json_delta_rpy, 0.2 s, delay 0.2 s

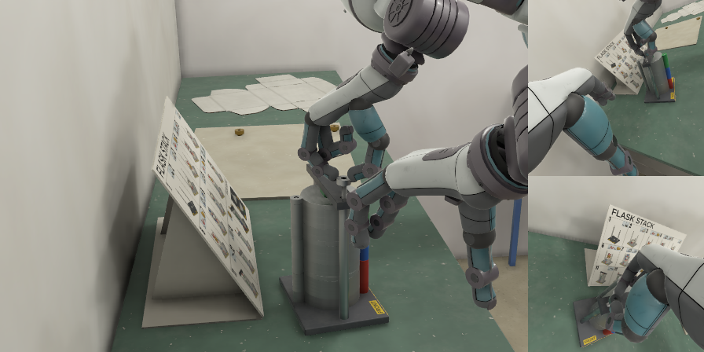R 594 211 241, -4 3 -100, 86 -50 -5, 5, tips 25 39 134, 27 72 136, 9 56 78. L 551 501 262, 3 -23 -97, -66 73 -19, 119, tips 22 14 152, 30 -130 154, 6 -130 154. Base. Camera 735 1163 620, -3 -93 -36, -100 4 -4

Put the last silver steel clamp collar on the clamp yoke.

{"right": {"position": {"x": 0.1, "y": 0.4, "z": -8.7}, "grip": 0.00}}
